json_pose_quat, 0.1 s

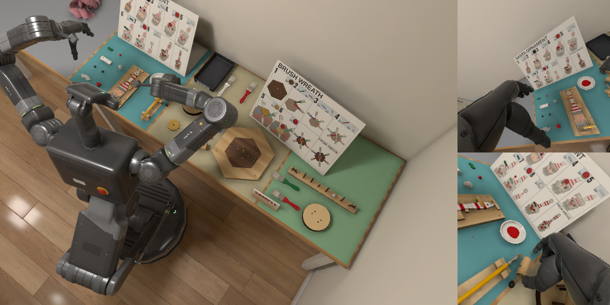R 482 -85 52, 0 0 -100, 98 19 0, 36, tips 15 11 125, 15 81 125, 6 43 74, -10 40 66, -21 39 60. L 417 202 321, 0 0 -100, -100 0 0, 96, tips 15 12 123, 21 -106 124, 4 -106 125, -13 -107 122, -28 -104 102. Base. Camera -224 -632 1419, 35 13 -93, 34 -94 0
{"right": {"position": [0.482, -0.085, 0.052], "rotation": [0.001, -0.634, -0.773, -0.002], "gripper": 0.036, "thumb": [0.015, 0.011, 0.125], "index": [0.015, 0.081, 0.125], "middle": [0.006, 0.043, 0.074], "ring": [-0.010, 0.040, 0.066], "little": [-0.021, 0.039, 0.060]}, "left": {"position": [0.417, 0.202, 0.321], "rotation": [0.000, 0.707, -0.707, -0.001], "gripper": 0.096, "thumb": [0.015, 0.012, 0.123], "index": [0.021, -0.106, 0.124], "middle": [0.004, -0.106, 0.125], "ring": [-0.013, -0.107, 0.122], "little": [-0.028, -0.104, 0.102]}, "base": [0.000, 0.000, 0.000]}

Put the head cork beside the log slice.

{"right": {"position": [0.482, -0.086, 0.037], "rotation": [0.001, -0.631, -0.776, -0.001], "little": [-0.021, 0.039, 0.059]}}
